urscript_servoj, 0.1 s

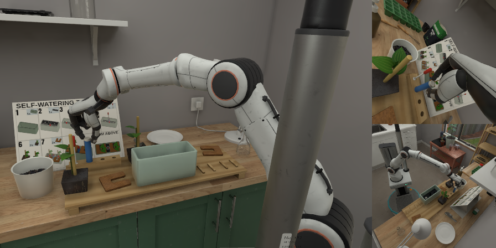R joints -51 33 70 -6 36 -31, 554 635 178, 24 3 -97, 38 91 12, 16, tips 22 40 176, 22 92 178, 9 61 105, -15 57 94, -30 55 84. Torso joints 527. Base. Camera -339 318 579, 93 -6 -35, -5 -100 5
servoj([-0.8915, 0.5828, 1.2290, -0.0972, 0.6209, -0.5395])
rq_move(226)
set_thumb([0.022, 0.040, 0.176])
set_index([0.022, 0.092, 0.178])
set_middle([0.009, 0.061, 0.105])
set_ring([-0.015, 0.057, 0.094])
set_little([-0.030, 0.055, 0.084])
set_torso([0.527])
set_base([0.000, 0.000, 0.0000])

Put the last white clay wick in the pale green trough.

rq_move(237)
set_thumb([0.021, 0.044, 0.176])
set_index([0.022, 0.086, 0.178])
set_middle([0.008, 0.062, 0.106])
